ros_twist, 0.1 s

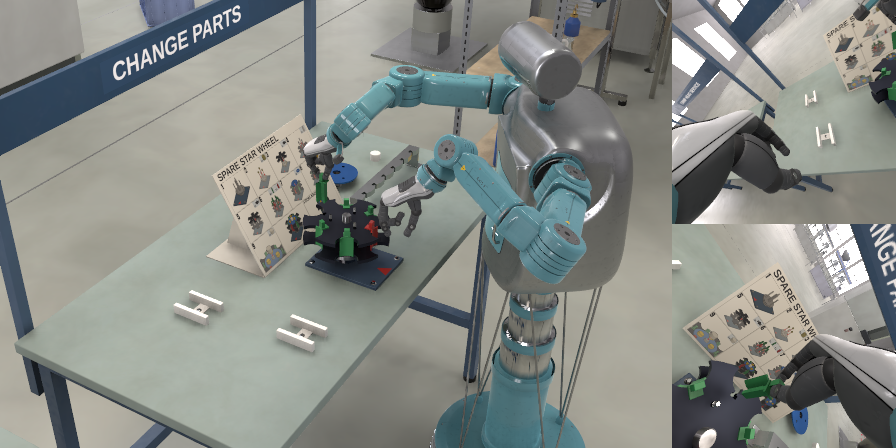R 566 -117 246, -13 -22 -97, 87 -50 0, 0, tips 15 38 123, 16 56 125, 6 45 63. L 401 300 346, 0 0 -100, -100 0 0, 14, tips 15 -27 124, 15 -67 125, 7 -44 74. Base. Camera 541 1841 1348, -1 -84 -54, -100 0 1

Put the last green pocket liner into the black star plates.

right_twist: {linear: {x: 0.001, y: 0.000, z: -0.059}, angular: {x: 0.00, y: 0.00, z: 0.00}}
right_gripper: {position: 0.000}
right_thumb: {thumb_x: 0.000, thumb_y: 0.000, thumb_z: 0.000}
right_index: {index_x: 0.000, index_y: 0.000, index_z: 0.000}
right_middle: {middle_x: 0.000, middle_y: 0.000, middle_z: 0.000}
left_twist: {linear: {x: 0.000, y: 0.000, z: 0.000}, angular: {x: 0.00, y: 0.00, z: 0.00}}
left_gripper: {position: 0.014}
left_thumb: {thumb_x: 0.000, thumb_y: 0.000, thumb_z: 0.000}
left_index: {index_x: 0.000, index_y: 0.000, index_z: 0.000}
left_middle: {middle_x: 0.000, middle_y: 0.000, middle_z: 0.000}
cmd_vel: {linear: {x: -0.001, y: 0.004}, angular: {z: 0.01}}
